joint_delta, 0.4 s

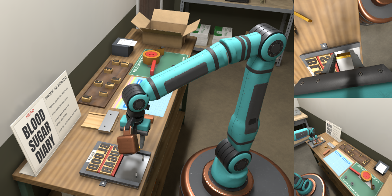R joints -12 -7 117 0 70 -55, 555 106 64, 0 0 -100, -92 40 0, 44. Camera 662 1046 942, -13 -81 -57, -99 14 2

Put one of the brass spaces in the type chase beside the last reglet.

R501507522500472499489
